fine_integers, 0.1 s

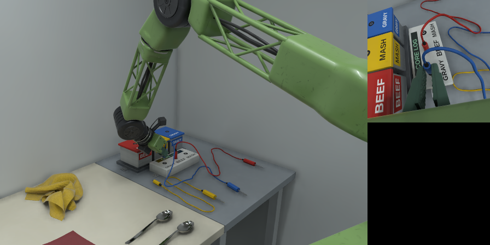R 1012 29 72, 24 -67 -70, -94 -34 0, 12. Base. Camera -143 628 662, 81 -48 -34, -50 -87 3
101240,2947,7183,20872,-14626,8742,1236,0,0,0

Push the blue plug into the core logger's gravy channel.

101240,2946,7177,20874,-14628,8728,0,6,24,1
